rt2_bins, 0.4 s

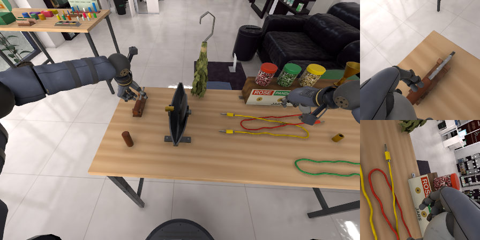R 537 -432 158, 19 -38 -91, 88 48 -2, 38, tips 15 11 124, 15 83 125, 6 44 74, -10 40 66, -21 39 60. L 659 198 114, 13 -48 -87, -39 -83 40, 59, tips 15 -10 124, 24 -84 126, 6 -84 125, -10 -40 66, -21 -39 59. Base. Camera 127 1 591, 64 1 -77, 1 -100 0

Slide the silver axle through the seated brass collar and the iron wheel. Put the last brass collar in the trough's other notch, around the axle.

0 120 56 113 117 123 73 155 128 128 128 128 128 128 128 128 128 128 128 128 128 128 128 143 144 118 157 149 174 101 128 128 128 128 128 128 128 128 128 128 128 128 128 128 128 128 128 128
